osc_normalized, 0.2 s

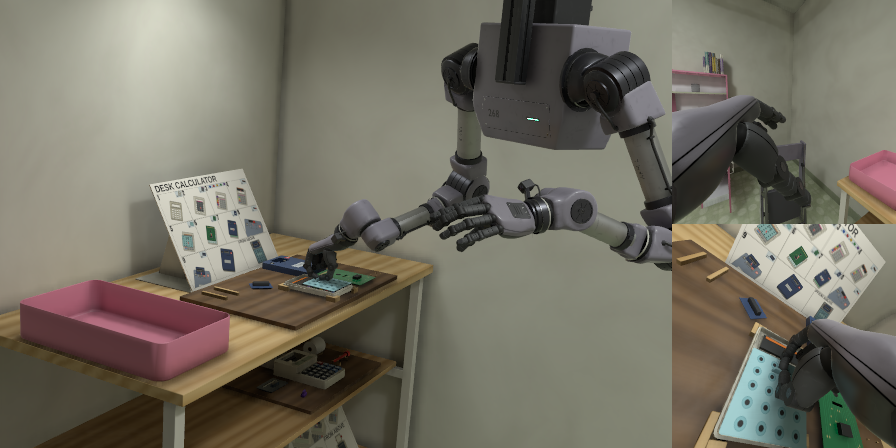R 273 -458 823, 2 -4 -100, 34 -94 4, 0, tips 15 39 108, 21 52 110, 5 45 63, -12 42 56, -28 39 51. L 436 250 1125, 61 -53 -59, -79 -33 -52, 96, tips 15 12 123, 26 -105 124, 5 -106 125, -16 -106 122, -40 -102 103. Base. Camera 1343 1330 1433, -52 -83 -21, -86 51 7

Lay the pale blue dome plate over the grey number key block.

[0.001, -0.012, -0.001, -0.003, 0.014, 0.000, 0.99, 0.000, 0.000, 0.000, 0.000, 0.000, 0.000, 0.000, 0.000, 0.000, 0.000, 0.000, 0.000, 0.000, 0.000, 0.000, 0.000, 0.000, 0.000, 0.000, 0.000, 0.000, -1.00, 0.000, 0.000, 0.000, 0.000, 0.000, 0.000, 0.000, 0.000, 0.000, 0.000, 0.000, 0.000, 0.000, 0.000, 0.000, 0.000, 0.000, 0.000]
